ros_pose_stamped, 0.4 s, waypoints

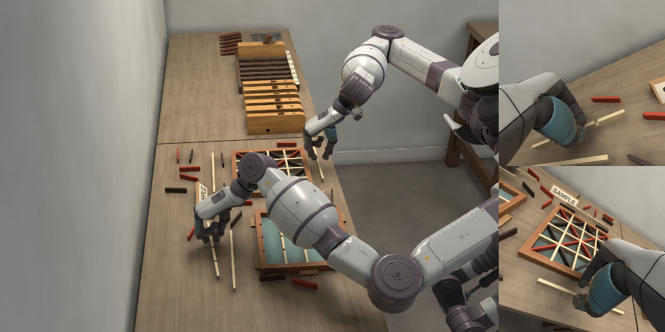R 576 -254 54, -6 0 -100, 99 -14 -6, 5, tips 22 40 153, 24 76 155, 9 54 93. L 935 100 30, 7 1 -100, -96 -26 -7, 0, tips 22 -44 153, 24 -72 155, 8 -54 93. Base. Camera 898 1373 1109, -5 -83 -55, -100 7 -2
right_pose: {position: {x: 0.5756, y: -0.2540, z: 0.0536}, orientation: {x: -0.756, y: -0.654, z: 0.025, w: 0.021}}
right_gripper: {position: 0.0048}
right_thumb: {thumb_x: 0.0217, thumb_y: 0.0400, thumb_z: 0.1530}
right_index: {index_x: 0.0236, index_y: 0.0762, index_z: 0.1546}
right_middle: {middle_x: 0.0089, middle_y: 0.0542, middle_z: 0.0927}
left_pose: {position: {x: 0.9352, y: 0.1002, z: 0.0296}, orientation: {x: -0.793, y: 0.609, z: -0.025, w: 0.026}}
left_gripper: {position: 0.0000}
left_thumb: {thumb_x: 0.0218, thumb_y: -0.0442, thumb_z: 0.1534}
left_index: {index_x: 0.0245, index_y: -0.0721, index_z: 0.1550}
left_middle: {middle_x: 0.0085, middle_y: -0.0543, middle_z: 0.0933}
base: {forward: 0.0000, left: 0.0000, turn_left: 0.000}

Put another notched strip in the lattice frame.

right_pose: {position: {x: 0.5758, y: -0.2540, z: 0.0536}, orientation: {x: -0.756, y: -0.654, z: 0.025, w: 0.021}}
right_thumb: {thumb_x: 0.0215, thumb_y: 0.0391, thumb_z: 0.1530}
right_index: {index_x: 0.0236, index_y: 0.0768, index_z: 0.1546}
right_middle: {middle_x: 0.0089, middle_y: 0.0542, middle_z: 0.0922}
left_pose: {position: {x: 0.9352, y: 0.1003, z: 0.0186}, orientation: {x: -0.792, y: 0.610, z: -0.023, w: 0.029}}
left_thumb: {thumb_x: 0.0214, thumb_y: -0.0480, thumb_z: 0.1526}
left_index: {index_x: 0.0246, index_y: -0.0683, index_z: 0.1543}
left_middle: {middle_x: 0.0087, middle_y: -0.0546, middle_z: 0.0935}
base: {forward: -0.0007, left: 0.0004, turn_left: 0.000}
